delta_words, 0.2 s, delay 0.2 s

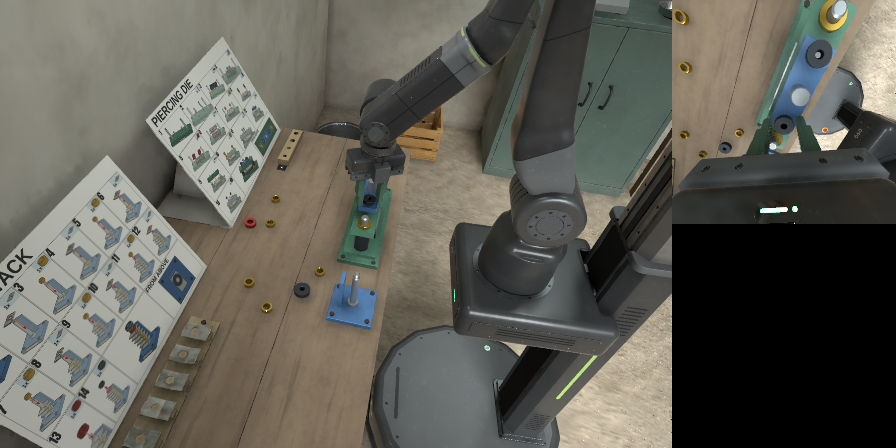R 111 648 743, 0 100 0, 96 0 28, 34. Base. Camera 775, 4 70 71, 100 -6 0

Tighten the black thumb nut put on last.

R left 1 ccw 32 close 34 B500500500
